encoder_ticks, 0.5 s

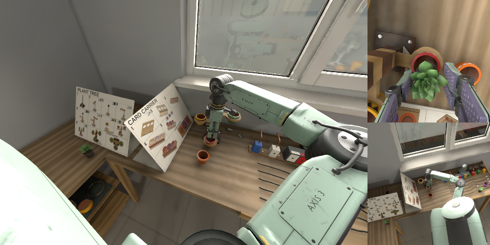R joints 31 107 -86 98 -73 91 137, 707 172 128, 0 0 -100, -93 -36 0, 47. Torso joints 593. Base. Camera 228 45 573, 65 41 -64, 53 -85 0
2403,3261,1066,3166,1215,3085,3604,47,593,0,0,2048

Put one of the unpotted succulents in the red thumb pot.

2403,3236,1034,3184,1185,3054,3613,38,593,0,0,2048
